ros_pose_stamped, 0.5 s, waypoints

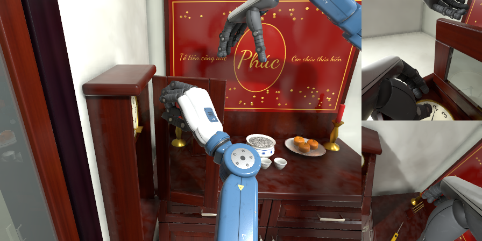R 726 24 577, 0 0 -100, 100 0 0, 136, tips 21 -15 175, 30 148 177, 6 149 178, -18 150 173, -40 147 146. L 757 319 450, 97 13 -21, -23 23 -94, 25, tips 22 -44 177, 34 -90 178, 9 -90 178, -14 -57 94, -31 -56 85. Camera 253 718 686, 69 -61 -40, -67 -75 0
right_pose: {position: {x: 0.7264, y: 0.0241, z: 0.5772}, orientation: {x: -0.708, y: -0.707, z: 0.002, w: 0.000}}
right_gripper: {position: 0.1363}
right_thumb: {thumb_x: 0.0212, thumb_y: -0.0155, thumb_z: 0.1753}
right_index: {index_x: 0.0299, index_y: 0.1484, index_z: 0.1770}
right_middle: {middle_x: 0.0056, middle_y: 0.1491, middle_z: 0.1780}
right_ring: {ring_x: -0.0178, ring_y: 0.1497, ring_z: 0.1727}
right_little: {little_x: -0.0399, little_y: 0.1470, little_z: 0.1459}
left_pose: {position: {x: 0.7573, y: 0.3185, z: 0.4503}, orientation: {x: -0.511, y: 0.584, z: -0.348, w: 0.525}}
left_gripper: {position: 0.0248}
left_thumb: {thumb_x: 0.0216, thumb_y: -0.0437, thumb_z: 0.1769}
left_index: {index_x: 0.0336, index_y: -0.0897, index_z: 0.1779}
left_middle: {middle_x: 0.0086, middle_y: -0.0900, middle_z: 0.1779}
left_ring: {ring_x: -0.0143, ring_y: -0.0570, ring_z: 0.0939}
left_little: {little_x: -0.0305, little_y: -0.0557, little_z: 0.0850}

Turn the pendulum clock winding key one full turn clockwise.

right_pose: {position: {x: 0.7262, y: 0.0237, z: 0.5771}, orientation: {x: -0.708, y: -0.707, z: 0.001, w: 0.000}}
left_pose: {position: {x: 0.7749, y: 0.3243, z: 0.3759}, orientation: {x: -0.571, y: 0.447, z: -0.329, w: 0.605}}
left_thumb: {thumb_x: 0.0217, thumb_y: -0.0437, thumb_z: 0.1770}
left_index: {index_x: 0.0336, index_y: -0.0898, index_z: 0.1779}
left_middle: {middle_x: 0.0086, middle_y: -0.0902, middle_z: 0.1780}
left_ring: {ring_x: -0.0147, ring_y: -0.0568, ring_z: 0.0939}
left_little: {little_x: -0.0301, little_y: -0.0558, little_z: 0.0851}
